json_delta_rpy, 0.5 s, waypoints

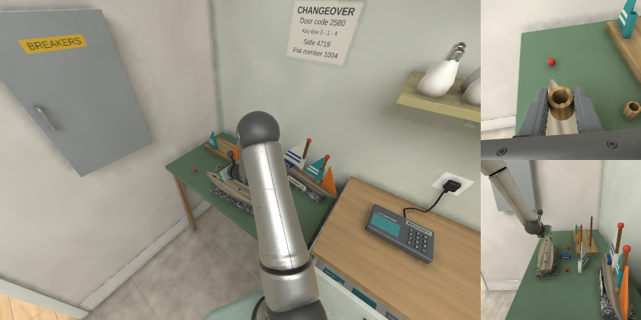R 688 10 956, 80 39 -47, 44 -90 0, 26. Head -19 41. Camera 12 123 1606, 71 -24 -66, -32 -95 0

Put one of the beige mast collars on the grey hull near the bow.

{"arm": {"position": {"x": -14.3, "y": -10.4, "z": -9.7}, "rotation": {"roll": 0.0, "pitch": 0.1, "yaw": 0.1}, "grip": 0.00}, "head": {"pan": -0.1, "tilt": 0.0}}
